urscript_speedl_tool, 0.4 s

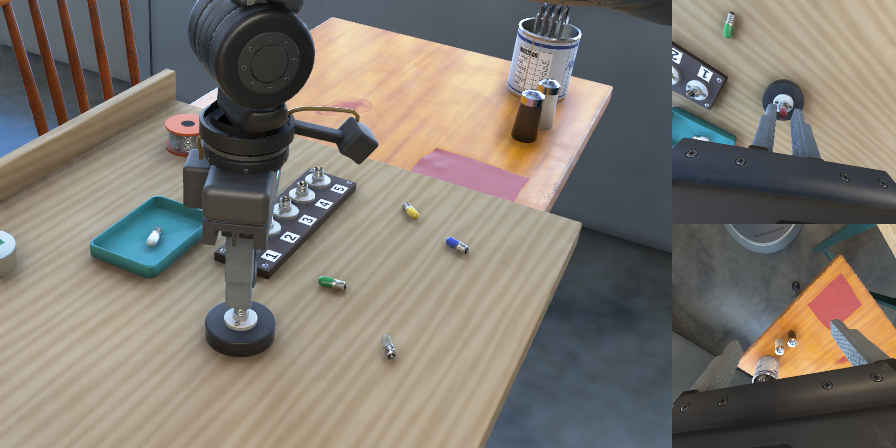R 425 239 1058, 0 100 0, -86 0 -50, 110. L -41 430 575, 0 100 0, -5 0 -100, 19. Camera 486, 5 54 84, 100 -9 0

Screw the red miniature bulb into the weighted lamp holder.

speedl(in_tool([0.000, 0.000, 0.000, 0.00, 0.00, 0.00]), a=5) # right
rq_move(0) # right
speedl(in_tool([0.000, -0.002, -0.001, 0.00, 0.00, -0.01]), a=5) # left
rq_move(229) # left
